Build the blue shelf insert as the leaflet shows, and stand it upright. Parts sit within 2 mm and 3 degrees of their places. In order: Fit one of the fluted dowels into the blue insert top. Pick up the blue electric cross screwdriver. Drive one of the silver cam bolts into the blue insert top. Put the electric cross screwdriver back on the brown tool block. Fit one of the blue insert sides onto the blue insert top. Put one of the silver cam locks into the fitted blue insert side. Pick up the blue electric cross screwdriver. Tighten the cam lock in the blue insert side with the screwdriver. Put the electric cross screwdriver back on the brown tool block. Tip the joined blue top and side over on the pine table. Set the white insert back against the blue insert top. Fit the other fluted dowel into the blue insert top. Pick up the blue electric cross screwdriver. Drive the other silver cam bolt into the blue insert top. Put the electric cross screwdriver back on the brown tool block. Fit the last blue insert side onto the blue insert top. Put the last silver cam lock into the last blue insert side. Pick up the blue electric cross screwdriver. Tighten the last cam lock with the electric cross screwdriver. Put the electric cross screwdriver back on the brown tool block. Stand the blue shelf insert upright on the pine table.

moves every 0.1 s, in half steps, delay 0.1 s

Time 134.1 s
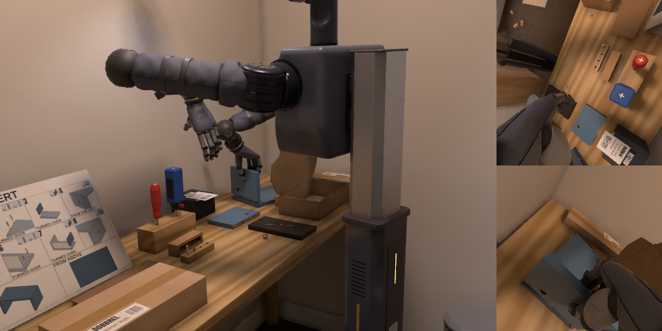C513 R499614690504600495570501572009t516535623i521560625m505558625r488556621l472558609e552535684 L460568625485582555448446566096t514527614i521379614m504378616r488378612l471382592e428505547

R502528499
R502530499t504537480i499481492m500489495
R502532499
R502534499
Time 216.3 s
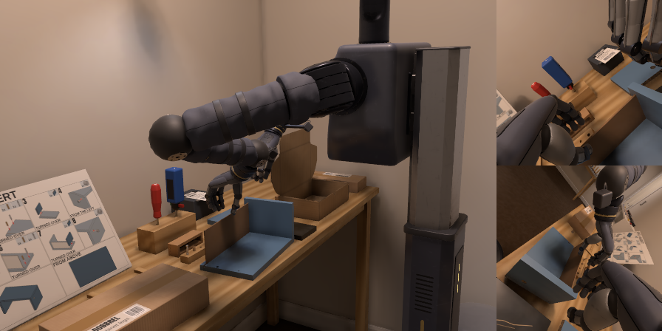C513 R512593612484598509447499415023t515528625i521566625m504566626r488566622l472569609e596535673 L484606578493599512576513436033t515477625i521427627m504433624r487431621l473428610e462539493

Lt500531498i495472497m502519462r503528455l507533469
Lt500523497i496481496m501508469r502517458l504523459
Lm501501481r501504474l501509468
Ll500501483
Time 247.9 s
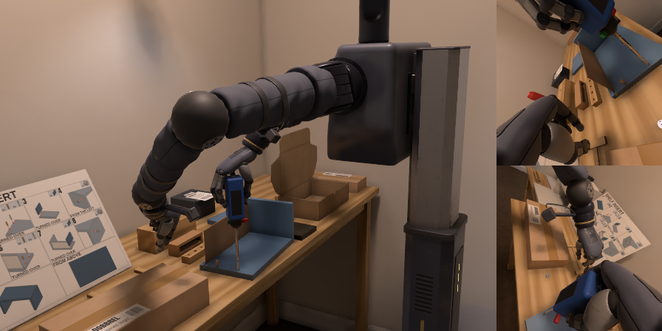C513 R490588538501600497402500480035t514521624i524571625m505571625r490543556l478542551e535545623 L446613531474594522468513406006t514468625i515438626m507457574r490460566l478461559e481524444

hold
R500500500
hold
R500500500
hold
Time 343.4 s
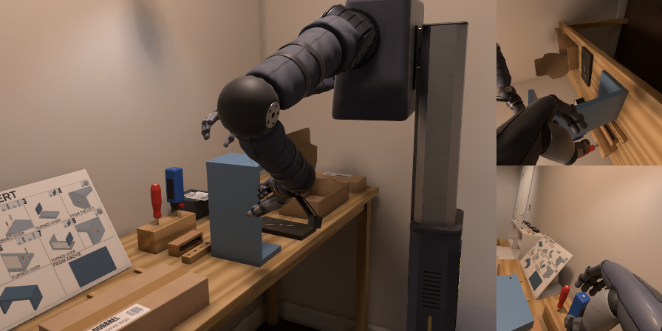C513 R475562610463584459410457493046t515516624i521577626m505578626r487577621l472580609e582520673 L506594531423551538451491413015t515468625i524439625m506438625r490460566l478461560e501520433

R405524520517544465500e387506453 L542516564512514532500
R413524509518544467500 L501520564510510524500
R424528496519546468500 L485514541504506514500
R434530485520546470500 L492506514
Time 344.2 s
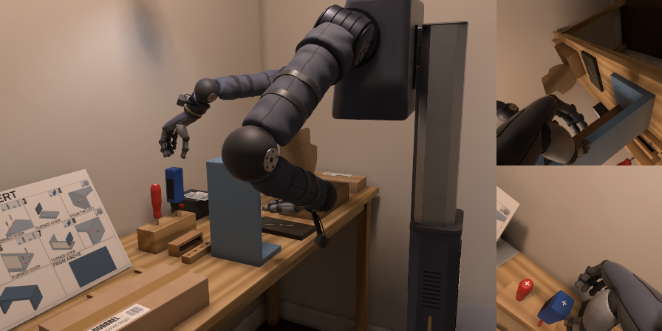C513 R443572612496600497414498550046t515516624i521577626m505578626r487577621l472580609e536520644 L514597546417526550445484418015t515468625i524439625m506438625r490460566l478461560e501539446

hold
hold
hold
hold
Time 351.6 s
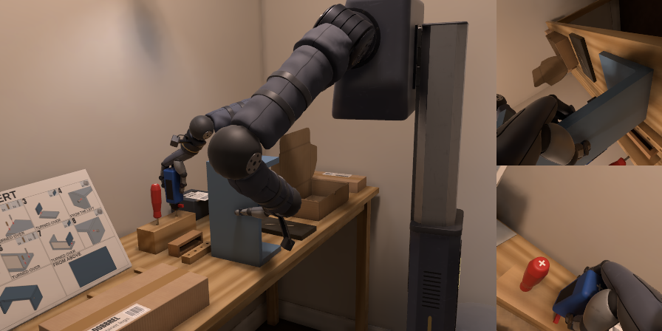C513 R442599611498600499416499554036t515520624i524571625m506572625r490540564l479539558e535532634 L496602558418526550445485418014t515470624i521439625m504442626r487443622l472439610e495540454

R500490500t504541484i497478493m499479492r500500497l501501498 Lt501493498i500503499m500503499
R500470500l501501498 Lt502478492i500510496m500508497
R498446501r500500497l500500498e495472519 Lt504464484i499517492m500511495r501505498
R500428500l500500498 Lt505461480i499520491m500511494r501506497
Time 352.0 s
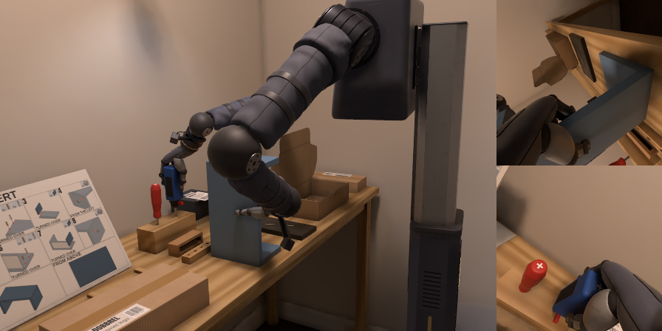C513 R442595612498600499416499554036t515521624i523571625m506571625r490540561l479540555e535531635 L496602558418526550445485418011t515468624i521441625m504443625r487446622l473444610e494540454

R502422499r500501497l500500498 Li499520491m501512494r501507497l500501500
R502418499500498500500 Lr501506497
R509410492500492500500r500501498l500501498 Lt504462481
R525398483500482500500e510454541
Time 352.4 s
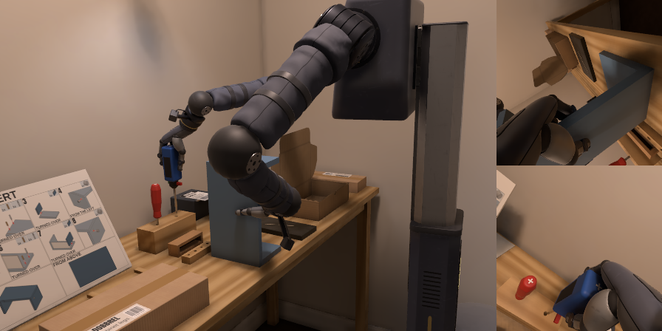C513 R443579611498600499415499553035t515521624i523571625m506571625r490541558l479540553e534524640 L496602558418526550445485418010t516467624i523442625m505444625r487446622l473445610e494540453

R541394471498472501500r499501498e517452548
R553400464498464501500e525456550
R561404458498460501500e526460545
R560404456500460500500r500502499l500501499e521460536
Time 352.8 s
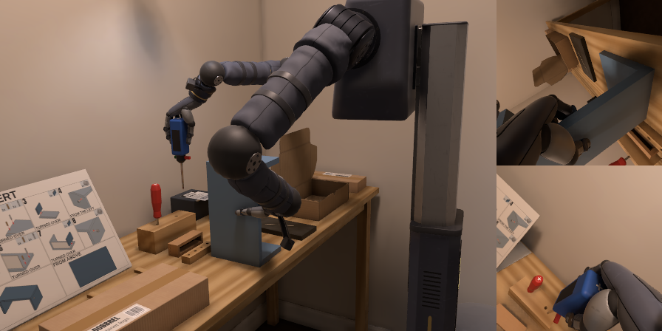C513 R452557605497600498406498533035t515521624i523571625m506571625r490542556l478541551e538515649 L496602558417526550445485418010t516467624i524442625m505444625r488446621l473445610e494540453

R556404453503462501500e513458527
R555404452504464502500e505454516
R556404449504468502500e503454512
R559410447504470500500e495450503
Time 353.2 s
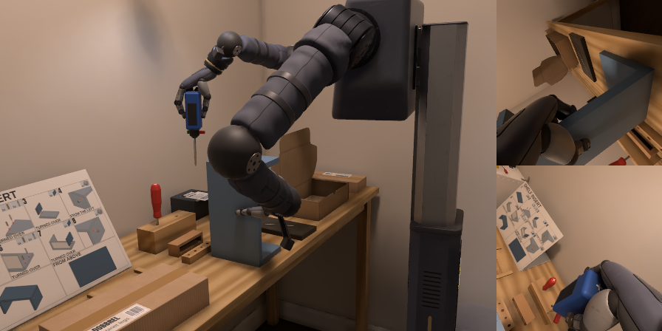C513 R464537595496600499400496506035t515521624i523571625m506571625r490543555l478542551e541506656 L496602558418526550445485418010t516467624i524442625m505444625r488446621l473445610e494540453

R563420442503474501500
R571430435500478500500
R581448432498482497500
R587464431496486493500
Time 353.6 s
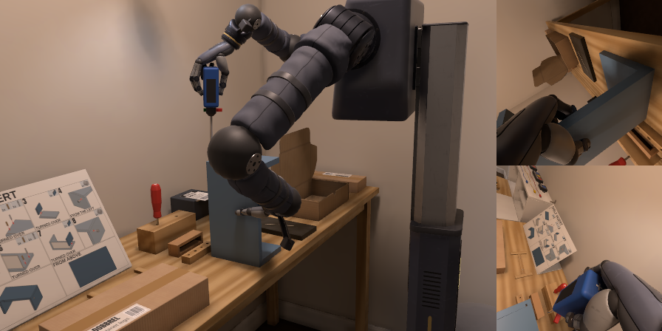C513 R478521582495600500401495488035t515521624i523571625m506571625r490543555l478542551e540497656 L496602558417526550445485418010t516467624i524442625m505444625r488446621l473445610e494540453

R589484430493490492500
R589504430493492492500e478496478
R571526443494494494500e482508481
R537542469e491520489 Lt503462480i496521490
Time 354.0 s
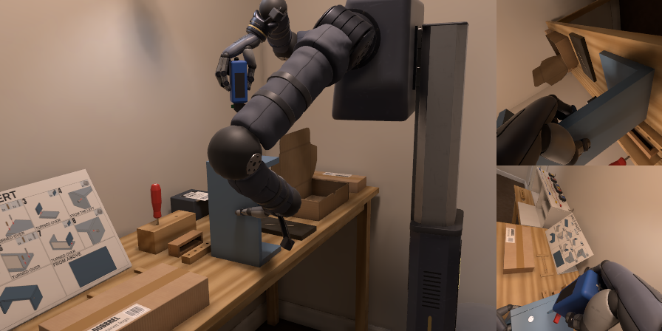C513 R498520567500600496402499481035t515521624i523571625m506571625r490543555l478542551e536494652 L496602558417526550445485418010t516467624i524442625m505444625r488446621l473445610e494540453

R513538490
R502518499
hold
hold
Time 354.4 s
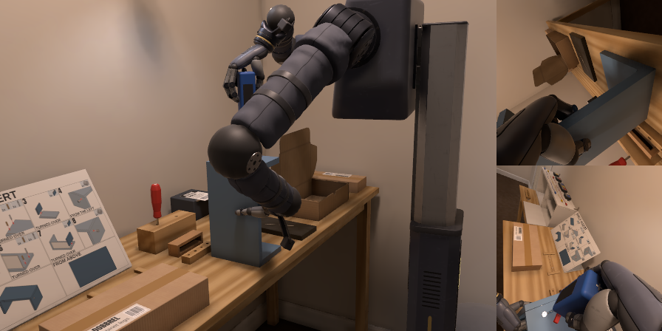C513 R500526565501600496402500480035t515521624i523571625m506571625r490543555l478542551e535498650 L496602558417526550445486418010t517468624i526442625m505444625r488447621l473445610e495540454

hold
R500498500
R500500500 Li494522490
R500506500
R502512499497500499500
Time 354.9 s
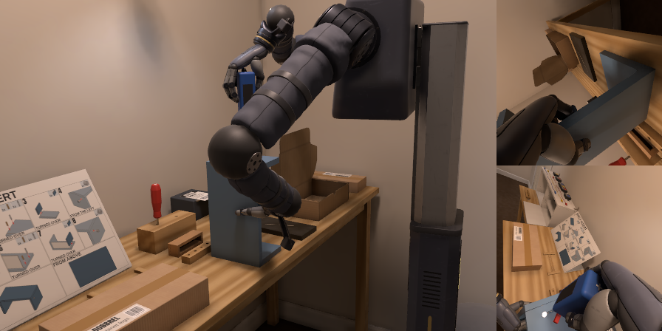C513 R500526565501600495402500480035t515521624i523571625m506571625r490543555l478542551e535498650 L496602558417526550445485418010t516467624i521442625m505444625r487446621l473445610e495540454

R502516499 Li502519492r501506497
R502514499499500498500t503541484
R500510500499500498500
R500508500 Lt501461481i496521490
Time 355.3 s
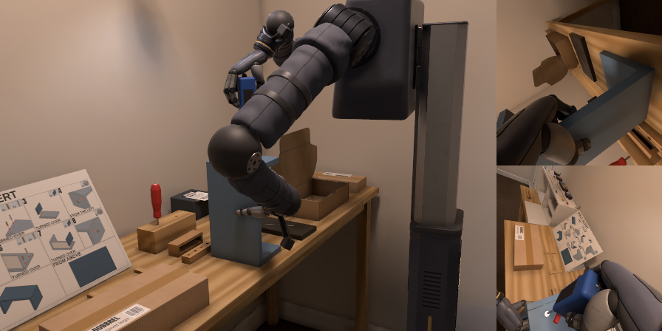C513 R501530564502600494402500480035t515521624i523571625m506571625r490543555l478542551e535500651 L496602558417526550445485418010t517468624i525442625m505444625r488447621l473445610e494540454

R500508500
R500508500
R500508500
hold
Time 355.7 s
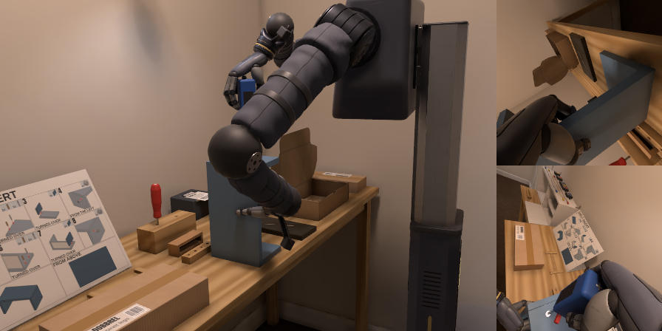C513 R501531564502600494402500480035t514521624i523571625m506571625r490543555l478542551e536501651 L496602558417526550445485418010t517468624i523442625m505444625r488447621l473445610e494540454

hold
hold
hold
hold
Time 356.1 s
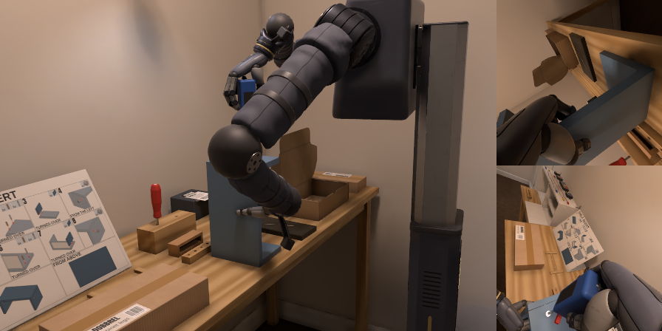C513 R501531564502600494402500480035t513521624i523571625m506571625r490543555l478542551e536502651 L496602558417526550445485418010t517468624i523442625m505444625r488447621l473445610e494540454

hold
hold
hold
hold
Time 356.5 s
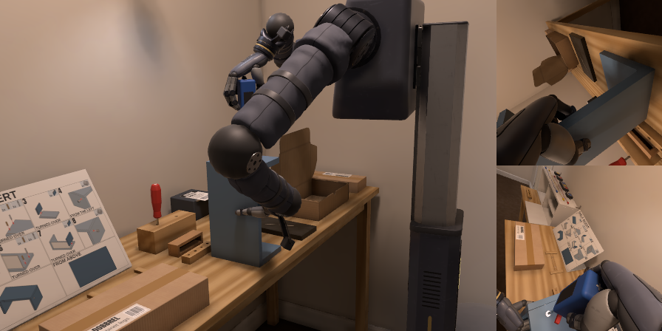C513 R501531564502600494402500480035t513521624i523571625m506571625r490543555l478542551e536502651 L496602558417526550445485418010t517468624i523442625m505444625r488447621l473445610e494540454

hold
hold
hold
hold
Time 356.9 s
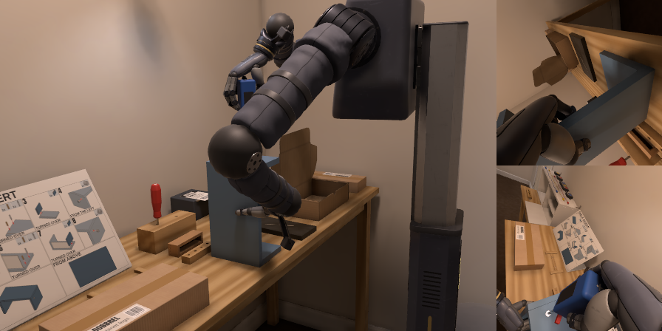C513 R501531564502600494402500480035t513521624i523571625m506571625r490543555l478542551e536502651 L496602558417526550445485418010t517468624i523442625m505444625r488447621l473445610e494540454

hold
Lt500461480
Rt508541484
R501506502
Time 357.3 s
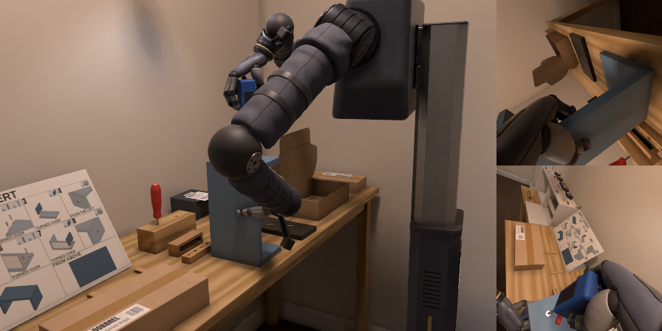C513 R501531564501600494402500480035t512521624i523570625m506572625r490543555l478542551e536502651 L496602558417526550445485418010t517468624i523442625m505444625r488447621l473445610e494540454

R501508502
R500510500
R500512500
hold
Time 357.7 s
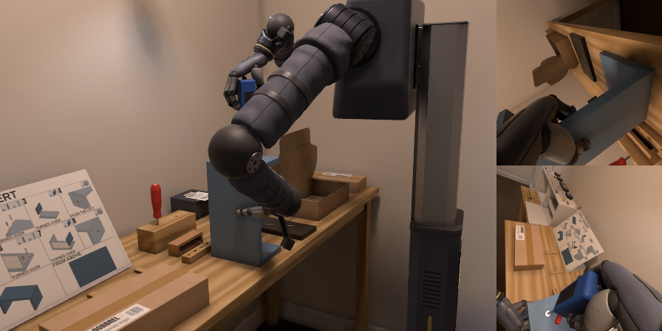C513 R501531564501600494402500480035t512521624i523570625m506572625r490543555l478542551e536502651 L496602558417526550445485418010t516468624i523442625m505444625r488447621l473445610e494540454

hold
Rt511541484i498480494m499478491
hold
hold
R501516502t512541484
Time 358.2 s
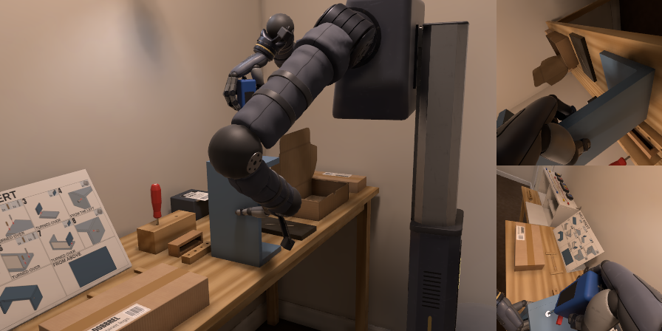C513 R501531564501600494402500479035t510521624i523570625m507572625r490543555l478542551e536502651 L496602558417526550445485418010t516468624i523442625m505444625r488447621l473445610e494540454

R501518502
R501520502 Li497522489
R500522500t509541484m498478492
hold
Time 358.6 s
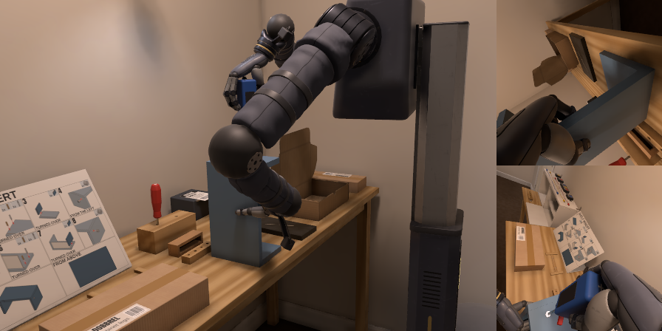C513 R501531564501600493402499479035t509521624i524570625m507573625r490543555l478542551e536502651 L496602558417526550445485418010t516468624i521442625m505444625r488446621l473445610e494540454

R499522503 Lt500462480i499521490
hold
Li500520491m500512494
Lt501462481i503518493
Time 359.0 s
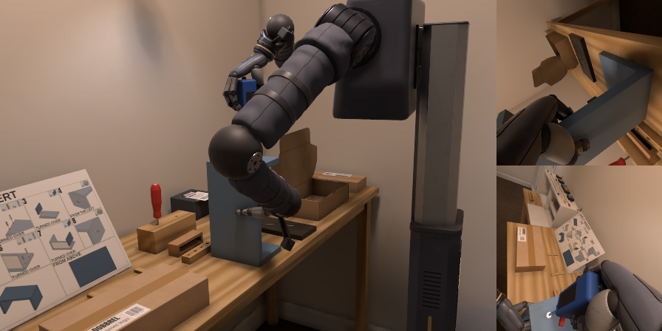C513 R501531564501600492402499478035t506522623i524569625m507573625r490544555l478542551e536503651 L496602558418526550445485418009t515467624i516442624m504444625r487446621l473445610e494540454

hold
Li503518492m502513493
Li501520491
R500520504
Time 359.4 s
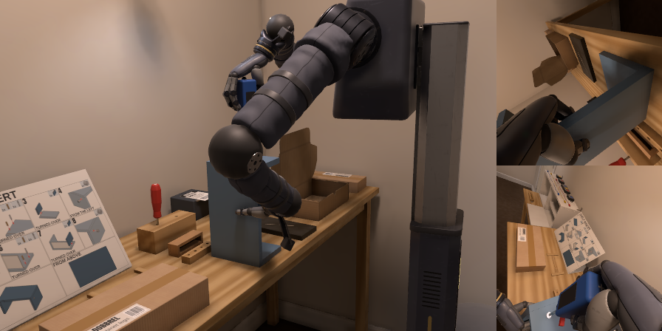C513 R501531564501600492402499478035t506522623i524569625m507573625r490544555l478542551e536503651 L496602558418526550445485418010t515467624i518442625m505444625r487446621l473445610e494540454

R500514504 Lm499512494
R499504503 L499504498500500500500i495523489m498511495r501505498
R497492499
R497480499
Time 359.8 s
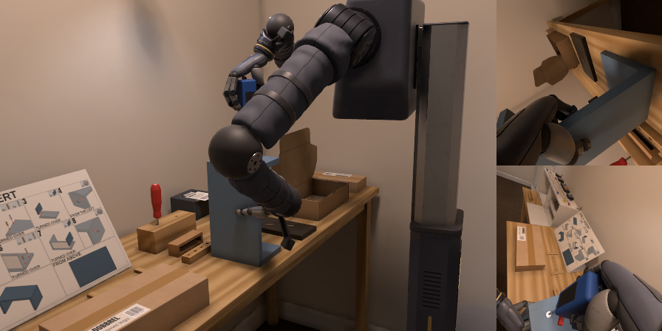C513 R501531564502600493402500479035t508521624i523570625m506573625r490544556l478542551e536502651 L496602558418526551445486418010t516468624i523442625m504444625r488446621l473445610e495540454

R499466498t508541484i498479493m499479492 Li498521489m501513493
R499454503
R480442517502506503500t504541484m500480493
R456440535503512505500
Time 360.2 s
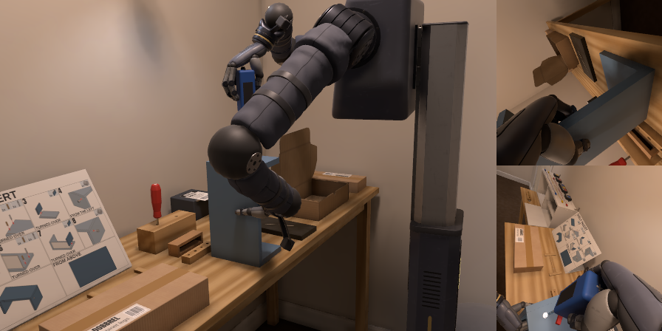C513 R500523565502600494402500480035t511521624i523570625m505572625r490544556l478542550e535498650 L496602558418526550445486418010t516468624i524442625m503444625r488446621l473445610e495540453

R432462554504518507500 Lt499461480i496523489
R417492567505522509500e518490522
R413518574506526506500
R415532573505530504500 Li500520491
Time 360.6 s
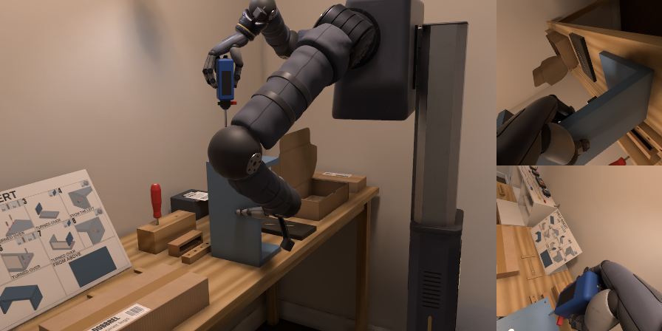C513 R484518577496600498400496495035t509521624i524570625m507572625r490544556l478542550e537493653 L496602558418526550445485418010t514468624i519442625m503444625r488446621l473445610e495540453

R418550566504536502500t505540485m499479492
R424566560503540501500
R430578555502544499500
R434586550501546497500e484536477 Li498521490
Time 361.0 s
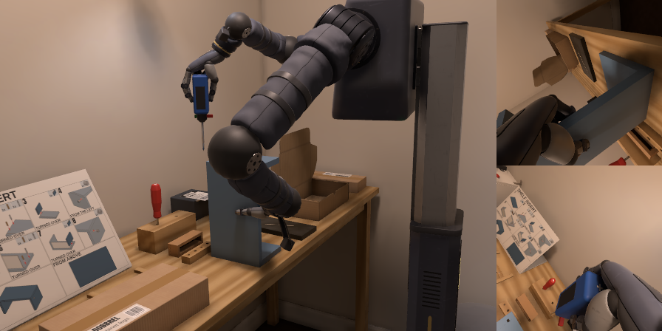C513 R467530591496600501402496522035t507521623i524569625m507573625r490544555l478542550e537498653 L496602558418526550445485418010t515467624i522442625m503444625r488446621l473445610e495540453

R438590548501544497500e482534473
R439590550499540498500e484538472 Li497522489
R440590549496536500500e490544476 Li495523488
R442592548493532504500e492544475
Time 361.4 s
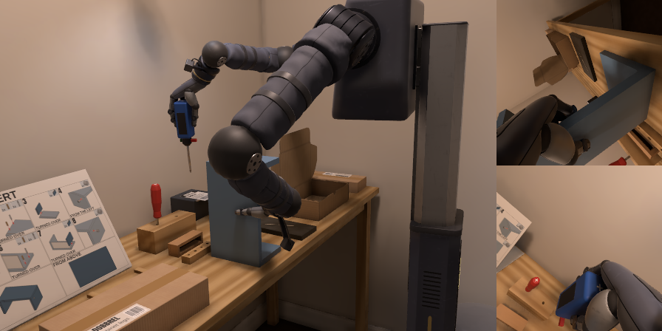C513 R453549603499600501414498551035t507521623i524569625m507573625r490544555l478542550e534506647 L496602558418526550445486418010t515468624i523442625m503444625r488446621l473445610e495540453

R449598544493528504500e493548472 Li498521490
R458600536493522504500e496548473
R477588520496512505500e500542479
R491566505e504532486 Li500520491m502514493
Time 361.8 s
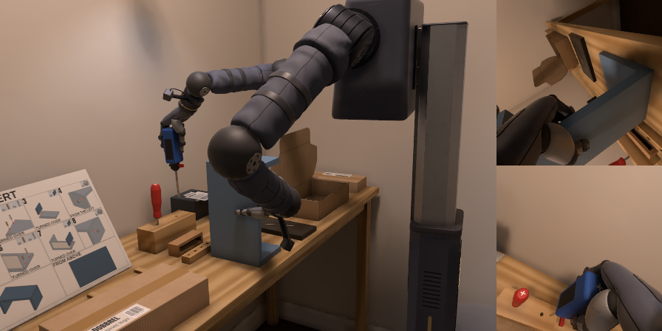C513 R443570612497600496425500566035t507521623i524569625m507573625r490544555l478542550e532516642 L496602558418526550445485418010t514468624i520442625m503444625r488446621l473445610e495540453

R499536498e502518492
hold
Li501519492m500512494
hold
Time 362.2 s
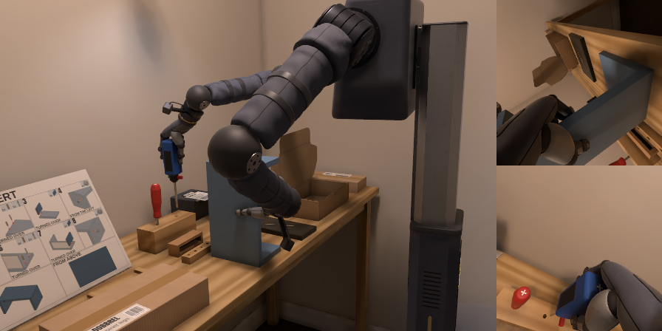C513 R442577612495600496425499566035t506521623i524569625m507573625r490544555l478542550e532520640 L496602558418526550445485418010t515467624i519442625m505444625r488446621l473445610e495540453

hold
Li498522490m501513493
R503498501
R503498498
hold
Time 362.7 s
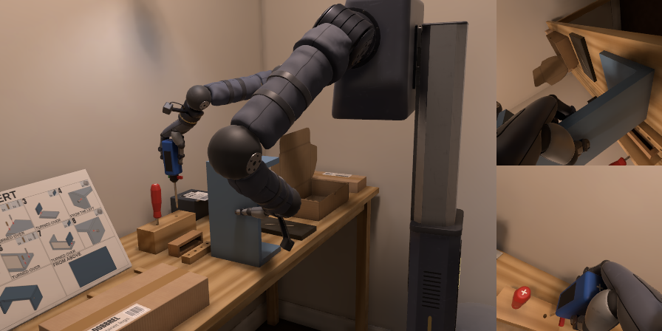C513 R442577612495600496425499566035t506521623i524569625m507573625r490544555l478542550e532520640 L496602558418526550445486418010t515468624i522442625m505444625r488446621l473445610e495540453

R502498499 Lm499512494r501505498
hold
hold
R500504500498500501500i498481494 Lt501462481m501514493
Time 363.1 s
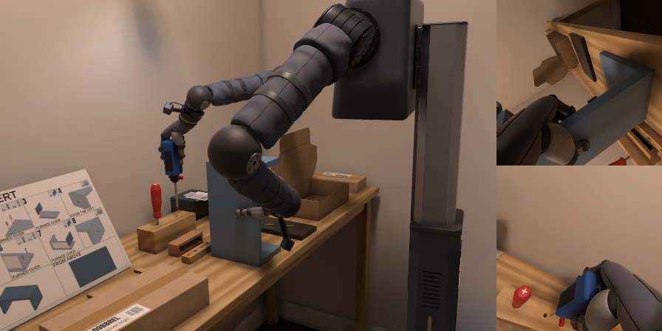C513 R443577611495600496425499566035t506521623i524569625m507573625r490544555l478542550e532520640 L496602558418526550445486418010t515467624i522442625m504444625r488446621l473445610e495540453

R498512501497500502500
R498516501495500503500
R500516500
R501518502499500503500
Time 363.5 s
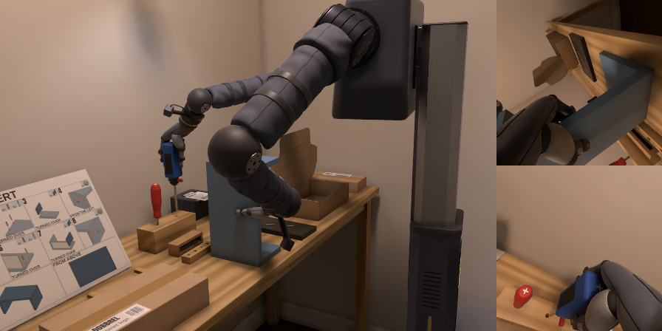C513 R442579611494600494425500566035t506521623i525569625m507573625r490544555l478542550e533522640 L496602558418526550445486418010t515468624i522442625m503444625r488446621l473445610e495540453

R500522500
R500526500
R502530499
R502536499
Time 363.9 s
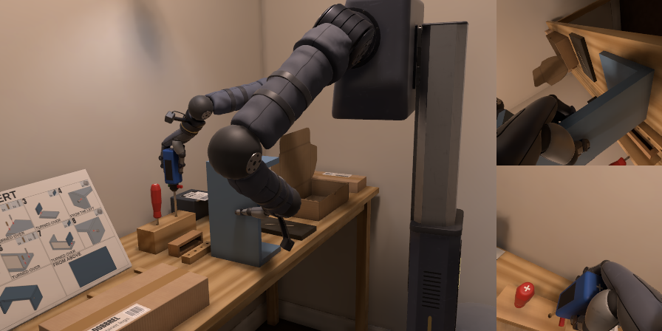C513 R442585612493600494425499566035t506521623i525569625m507573625r490544555l478542550e534525639 L496602558418526550445485418010t515468624i522442625m503444625r488446621l473445610e495540453

R502542499
R500542500e500514488
R500540500e497512488
R500530500e498510489
